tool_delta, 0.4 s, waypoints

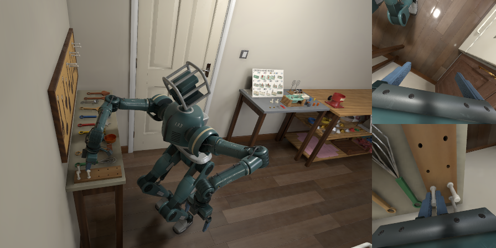R -384 918 867, -24 97 -8, 32 0 -95, 11. L 186 904 616, 0 100 0, 65 0 -76, 110. Base. Camera 961, 8 54 84, 99 -15 0

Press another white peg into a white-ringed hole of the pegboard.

R490493465500495500489 L500500500
